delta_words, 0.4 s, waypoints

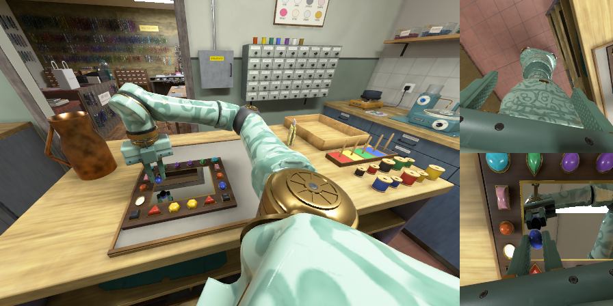R -214 297 350, 0 100 1, 89 0 45, 18. L -294 35 -66, 0 100 0, 38 0 92, 110. Base. Head -68 32. Camera 1427, 0 52 85, 100 0 0

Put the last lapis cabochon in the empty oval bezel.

R left 36 down 2 near 52 cw 12 close 18 L right 0 tipaway 0 B500500500 E501500
